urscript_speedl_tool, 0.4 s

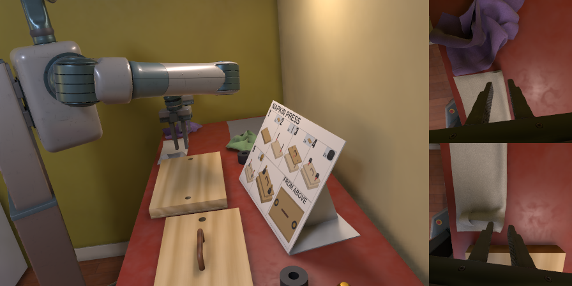R -210 507 1313, 0 100 0, 99 0 -10, 30. L -216 505 1542, 0 100 0, 100 0 2, 32. Base. Camera 565, -5 36 93, 99 14 0

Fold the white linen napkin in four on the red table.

speedl(in_tool([-0.002, 0.007, 0.010, 0.00, -0.01, -0.23]), a=5) # right
rq_move(194) # right
speedl(in_tool([0.000, 0.002, 0.010, 0.01, -0.01, -0.02]), a=5) # left
rq_move(195) # left
set_base([0.000, 0.000, 0.000])
